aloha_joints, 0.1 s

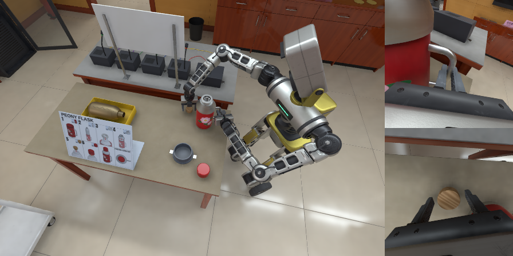R joints 92 66 -123 87 93 -59 127, 427 -421 34, 0 0 -100, -96 29 0, 75. L joints 51 0 -91 86 -93 21 -39, 270 -278 110, -18 -92 -34, -98 19 0, 12. Torso joints 364. Base. Camera 724 345 1089, -21 -49 -85, -93 36 2
[0.891, -0.009, -1.591, 1.498, -1.621, 0.367, -0.675, 0.11, 1.597, 1.145, -2.138, 1.512, 1.617, -1.033, 2.221, 0.68, 0.364, 0.000, 0.000, 0.000]

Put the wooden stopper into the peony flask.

[0.890, -0.007, -1.592, 1.500, -1.626, 0.362, -0.670, 0.00, 1.597, 1.147, -2.138, 1.514, 1.615, -1.033, 2.222, 0.34, 0.364, 0.000, 0.000, 0.000]
